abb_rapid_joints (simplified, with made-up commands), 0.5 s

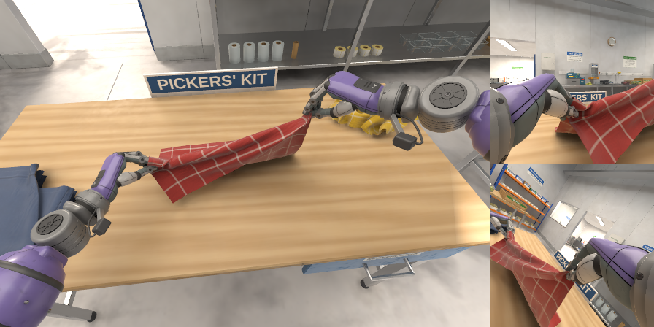R joints 82 74 -81 109 130 -12 -54, 510 -189 1052, 38 40 -83, 58 60 55, 0, tips 15 44 124, 22 56 127, 5 44 122, -12 47 122. L joints 10 39 -13 100 -48 10 117, 493 194 925, 52 -64 -57, -79 -12 -60, 0, tips 15 -43 125, 22 -53 126, 5 -48 125, -13 -47 122. Torso joints 497. Base. Head -5 52. Camera 123 -7 1383, 61 -5 -79, -9 -100 0
T_ROB_R: MoveAbsJ [81.6,73.6,-81.5,109.4,129.5,-11.6,-53.9], v10, fine, tool0;
T_ROB_R: g_MoveTo 0.0;
T_ROB_R: Set_thumb [15.4,44.4,123.9];
T_ROB_R: Set_index [22.4,56.0,126.6];
T_ROB_R: Set_middle [5.4,44.4,121.7];
T_ROB_R: Set_ring [-12.3,46.8,121.9];
T_ROB_L: MoveAbsJ [10.0,38.6,-12.9,100.3,-47.8,9.6,116.9], v10, fine, tool0;
T_ROB_L: g_MoveTo 0.0;
T_ROB_L: Set_thumb [14.8,-42.7,125.5];
T_ROB_L: Set_index [22.1,-52.9,126.4];
T_ROB_L: Set_middle [4.6,-48.1,124.8];
T_ROB_L: Set_ring [-12.9,-47.1,121.6];
Set_torso [497.2];
Set_base [0.0,0.0,0.0];
Set_head [-4.9,52.0];

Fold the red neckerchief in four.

T_ROB_R: MoveAbsJ [73.1,76.3,-77.7,113.1,133.4,-10.8,-61.7], v100, fine, tool0;
T_ROB_R: Set_thumb [20.6,81.0,101.5];
T_ROB_R: Set_index [18.7,28.6,113.3];
T_ROB_R: Set_middle [4.9,40.2,118.3];
T_ROB_L: MoveAbsJ [10.0,42.1,-13.8,99.1,-46.7,16.0,112.8], v40, fine, tool0;
T_ROB_L: Set_thumb [21.0,-87.0,100.3];
T_ROB_L: Set_index [17.8,-23.7,111.1];
T_ROB_L: Set_middle [4.9,-36.7,117.6];
T_ROB_L: Set_ring [-12.9,-47.0,121.6];
Set_head [-5.1,51.9];
